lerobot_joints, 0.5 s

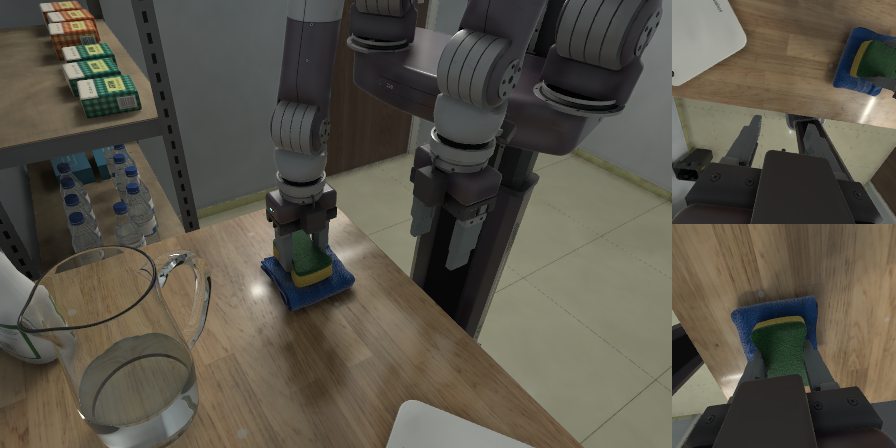R joints -22 38 38 82 0 21 -51, 427 -42 54, 0 0 -100, 96 -29 0, 50. L joints -6 18 26 115 1 22 -13, 374 156 166, -1 0 -100, -31 -95 1, 62. Torso joints 874. Camera 795 336 532, -60 -51 -62, -66 75 3
{"right_j1.pos": -21.8, "right_j2.pos": 38.1, "right_j3.pos": 38.1, "right_j4.pos": 82.1, "right_j5.pos": -0.5, "right_j6.pos": 21.3, "right_j7.pos": -50.7, "right_grip.pos": 53, "left_j1.pos": -5.9, "left_j2.pos": 17.7, "left_j3.pos": 26.2, "left_j4.pos": 114.6, "left_j5.pos": 0.6, "left_j6.pos": 21.7, "left_j7.pos": -12.9, "left_grip.pos": 66, "t1.pos": 874.3}

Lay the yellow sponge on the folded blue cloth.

{"right_j1.pos": -22.3, "right_j2.pos": 39.7, "right_j3.pos": 38.2, "right_j4.pos": 81.1, "right_j5.pos": 0.4, "right_j6.pos": 21.0, "right_j7.pos": -51.1, "right_grip.pos": 89, "left_j1.pos": -5.9, "left_j2.pos": 17.7, "left_j3.pos": 26.2, "left_j4.pos": 114.7, "left_j5.pos": 0.6, "left_j6.pos": 21.7, "left_j7.pos": -13.0, "left_grip.pos": 66, "t1.pos": 874.3}
